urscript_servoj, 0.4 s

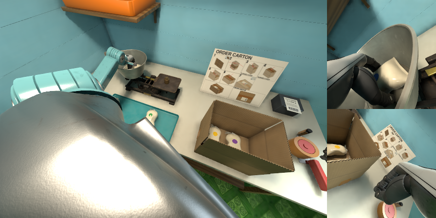R joints 57 44 -42 82 79 -72 -29, 556 -265 239, 0 0 -100, 63 78 0, 0, tips 13 39 123, 22 48 125, 4 50 125. L joints -9 43 38 91 27 -60 22, 359 691 163, 12 13 -98, -68 -71 -17, 65, tips 15 -7 124, 21 -88 125, 4 -86 125. Torso joints 397. Base. Head 49 56. Camera 88 53 641, 37 42 -83, 75 -66 0
servoj([1.0019, 0.7763, -0.7399, 1.4262, 1.3763, -1.2509, -0.5030]) # right
rq_move(255) # right
set_thumb([0.013, 0.039, 0.123]) # right
set_index([0.022, 0.048, 0.125]) # right
set_middle([0.004, 0.050, 0.125]) # right
servoj([-0.1602, 0.7509, 0.6693, 1.5862, 0.4666, -1.0477, 0.3788]) # left
rq_move(83) # left
set_thumb([0.015, -0.007, 0.124]) # left
set_index([0.021, -0.088, 0.125]) # left
set_middle([0.004, -0.086, 0.125]) # left
set_torso([0.397])
set_base([0.000, 0.000, 0.0000])
set_head([0.8499, 0.9783])

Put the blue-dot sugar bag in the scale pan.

set_thumb([0.014, 0.041, 0.122]) # right
set_index([0.022, 0.050, 0.125]) # right
set_middle([0.004, 0.049, 0.125]) # right
servoj([-0.1634, 0.8020, 0.7181, 1.6524, 0.5063, -1.1537, 0.3857]) # left
rq_move(78) # left
set_index([0.021, -0.087, 0.125]) # left
set_middle([0.004, -0.088, 0.125]) # left
set_base([0.000, 0.000, 0.0001])
